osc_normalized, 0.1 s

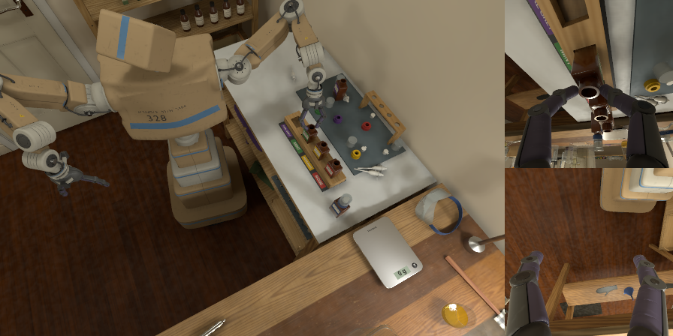R 301 -362 185, 0 0 -100, 0 100 0, 126, tips 0 -74 146, 0 74 147. L 221 545 129, 38 -3 -93, 5 100 -2, 29, tips 0 23 146, 0 -22 147. Base. Camera 823 144 1145, -42 10 -90, 25 97 -1

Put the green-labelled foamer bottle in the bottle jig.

[0.000, 0.000, 0.000, 0.000, 0.000, 0.000, -1.00, 0.000, 0.000, 0.000, 0.000, 0.000, 0.000, -0.023, 0.021, 0.048, -0.002, 0.001, -0.015, 0.21, 0.000, 0.011, -0.001, 0.000, -0.013, -0.001, 0.000, 0.000, 0.000]
